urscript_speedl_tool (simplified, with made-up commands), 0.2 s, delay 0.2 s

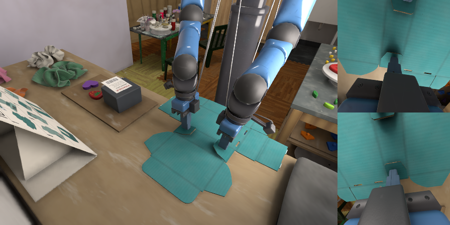R 68 483 510, 8 99 -6, -63 0 -78, 0. L 184 478 416, -8 99 7, 62 0 78, 0. Base. Camera 1286, 1 64 77, 100 -1 0

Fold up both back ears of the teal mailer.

right: speedl(in_tool([0.037, -0.035, -0.110, 0.02, 0.25, 0.01]), a=5)
right: rq_move(184)
left: speedl(in_tool([0.018, 0.173, -0.078, 0.43, -0.05, 0.04]), a=5)
left: rq_move(119)
set_base([0.000, 0.000, 0.00])
